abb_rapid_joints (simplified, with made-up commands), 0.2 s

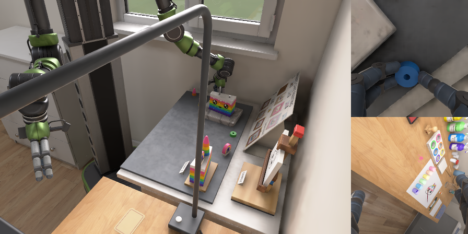R joints 17 6 101 -8 -106 -12, 565 -386 296, 62 -19 -76, 77 -1 64, 126, tips 0 -75 146, 12 74 147, -12 74 147. L joints 58 12 48 -39 -74 -62, 231 579 28, 3 -1 -100, -94 34 -3, 23, tips 0 18 142, 12 -21 144, -12 -23 145. Torso joints 823. Base. Camera 1164 -356 835, -67 45 -59, 56 83 0
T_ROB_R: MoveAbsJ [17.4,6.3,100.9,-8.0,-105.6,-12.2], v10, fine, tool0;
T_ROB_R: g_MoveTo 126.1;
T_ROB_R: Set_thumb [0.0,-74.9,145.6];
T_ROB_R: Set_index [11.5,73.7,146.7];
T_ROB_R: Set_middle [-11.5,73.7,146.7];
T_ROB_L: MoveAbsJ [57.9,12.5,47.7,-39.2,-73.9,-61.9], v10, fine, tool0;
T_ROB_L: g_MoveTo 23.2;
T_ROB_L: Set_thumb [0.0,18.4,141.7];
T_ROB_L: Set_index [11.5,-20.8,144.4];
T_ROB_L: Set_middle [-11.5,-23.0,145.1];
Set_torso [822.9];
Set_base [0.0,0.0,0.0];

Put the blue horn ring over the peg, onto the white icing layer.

T_ROB_R: Set_index [11.5,73.6,146.8];
T_ROB_R: Set_middle [-11.5,73.6,146.8];
T_ROB_L: MoveAbsJ [57.9,12.4,47.8,-39.2,-73.9,-61.9], v10, fine, tool0;
T_ROB_L: g_MoveTo 39.9;
T_ROB_L: Set_thumb [0.0,30.3,146.9];
T_ROB_L: Set_index [11.5,-28.5,147.6];
T_ROB_L: Set_middle [-11.5,-26.9,146.7];
